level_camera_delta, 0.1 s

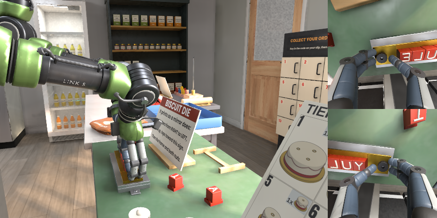R -87 283 575, 1 100 -1, 50 -1 -87, 26, tips 0 -22 145, 12 21 146, -12 22 146. L -139 284 743, -1 100 0, 7 1 -100, 27, tips 0 23 145, 12 -21 147, -12 -21 146. Base. Camera 328, 0 21 98, 100 2 0

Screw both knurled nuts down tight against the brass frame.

R500499499500426501499t500500500i500500500m500500500 L500499500500427499499t500500500i500500500m500499500 B500500500
